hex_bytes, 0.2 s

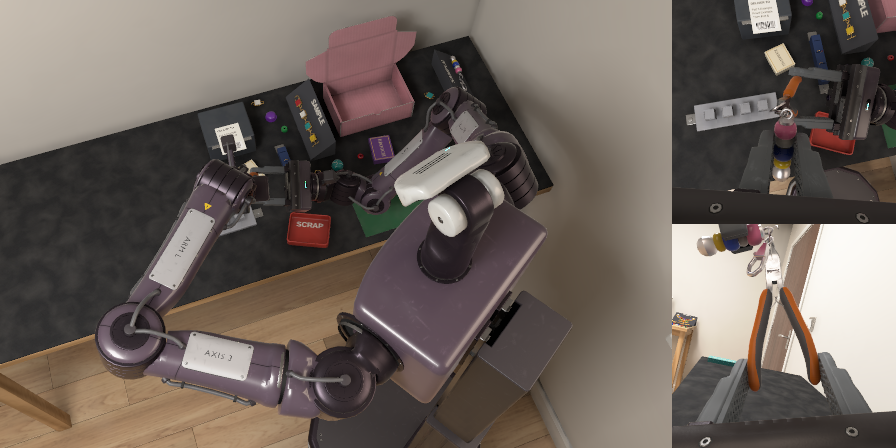R -151 1335 757, -95 -29 -15, -4 -34 94, 56. L -163 1229 685, -2 88 48, 100 -2 8, 17. Base. Camera 1521, 2 90 45, 100 -2 0

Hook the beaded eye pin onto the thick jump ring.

80080080080080080093780180280E81E7FE7FEE55800800800
